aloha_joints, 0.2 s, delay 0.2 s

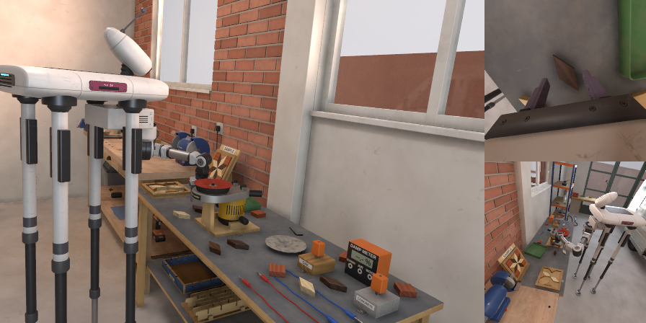R joints -63 83 100 132 111 95 -133, 610 17 68, 9 18 -98, 89 -45 0, 64. Torso joints 684. Base. Camera -621 -1395 646, 72 66 -19, 68 -72 9
[-1.096, 1.440, 1.754, 2.296, 1.937, 1.665, -2.316, 0.58, 0.684, 0.000, 0.000, 0.000]

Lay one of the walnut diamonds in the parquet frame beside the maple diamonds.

[-1.089, 1.406, 1.830, 2.268, 2.011, 1.624, -2.320, 0.58, 0.684, 0.000, 0.000, 0.000]
